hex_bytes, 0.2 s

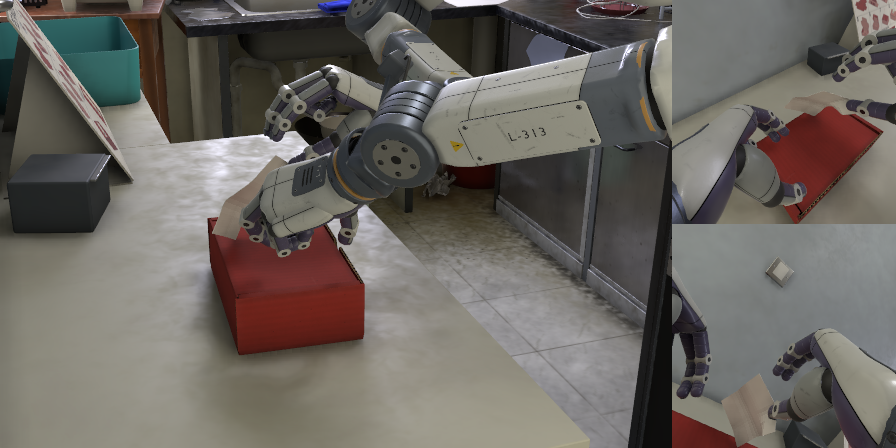R -57 339 1035, -84 50 -22, -49 -86 -12, 33, tips 8 13 126, 23 60 125, 6 62 128, -10 43 56, -21 42 51. L -32 408 935, 4 83 56, 99 3 -11, 64, tips 15 -7 124, 23 -87 125, 6 -86 125, -9 -40 66, -21 -39 60. Base. Camera 1311, 0 39 92, 100 0 0

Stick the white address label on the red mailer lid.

800800800800800800FC78389267D87E77F58028017EB7F4800800800800800800800800800800800800543800800800800800800800800800800800800800800800800800800
